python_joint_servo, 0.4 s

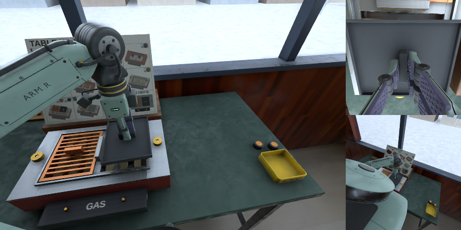R joints -77 107 60 121 -121 -105 36, 566 69 144, 1 0 -100, 100 2 1, 12. Torso joints 539. Base. Camera 239 -14 477, 75 -13 -65, -17 -99 0
arm.servo_j([-1.341, 1.867, 1.050, 2.109, -2.106, -1.828, 0.627])
arm.gripper.move(0.012)
torso.move(0.539)
base.move(0.000, 0.000, 0.000)

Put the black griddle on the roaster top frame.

arm.servo_j([-1.389, 1.875, 1.076, 2.137, -2.104, -1.787, 0.687])
arm.gripper.move(0.000)
torso.move(0.540)
